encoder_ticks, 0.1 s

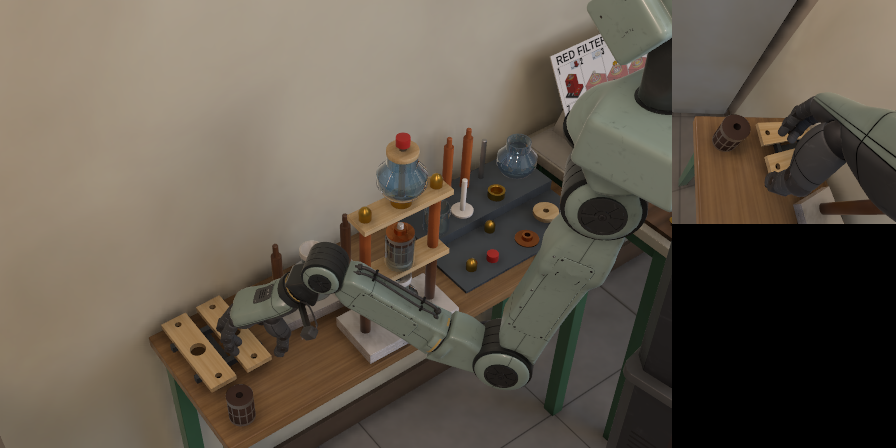R joints -30 9 110 1 -79 -8, 553 291 110, 9 -3 -100, 80 59 5, 62, tips 19 15 149, 31 97 150, 8 97 150, -13 48 79. Torso joints 580. Base. Camera -400 994 1509, 53 -51 -68, -71 -71 -2
1708,2155,3301,2058,1147,1959,62,19,15,149,31,97,150,8,97,150,-13,48,79,580,0,0,2048

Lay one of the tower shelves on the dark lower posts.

1706,2152,3308,2055,1145,1961,63,19,15,149,31,97,150,8,96,150,-13,48,80,580,11,0,2048
